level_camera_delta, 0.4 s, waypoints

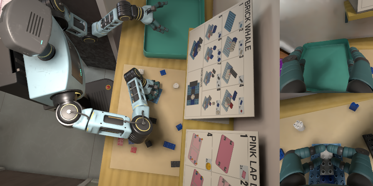R 88 1102 250, 60 76 -25, -38 0 -92, 1, tips 19 -9 106, 19 8 105, -19 18 109, -19 -18 109. L 114 871 596, 87 47 17, 4 28 -96, 112, tips 19 66 131, 19 -66 131, -19 -66 131, -19 66 131. Base. Camera 1147, -1 97 23, 100 1 0

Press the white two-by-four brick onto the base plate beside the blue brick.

R500507499500500500502t500498501i500503501m500495498r500504498 L500500500500500500500 B500500500
